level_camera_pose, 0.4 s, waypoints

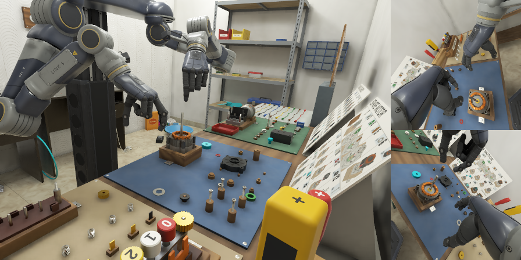R -131 188 593, 0 100 0, 99 0 -13, 86, tips 15 -4 124, 23 97 126, 7 97 125, -10 40 66, -22 39 60. L -20 118 680, -6 100 0, -1 0 100, 14, tips 15 -25 123, 15 -66 125, 7 -44 74, -10 -41 66, -22 -39 59. Base. Camera 332, 2 32 95, 100 -6 0
R467547398500600500599500487086t500500500i500500500m500500500r500500500l500500500 L495530420494600500499500600014t500500500i500500500m500500500r500500500l500500500 B500500500

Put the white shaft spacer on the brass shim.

Rt500499500i500501500l500500499 L506536404493600499490500599014t500499501i500498500m500500499r500501500
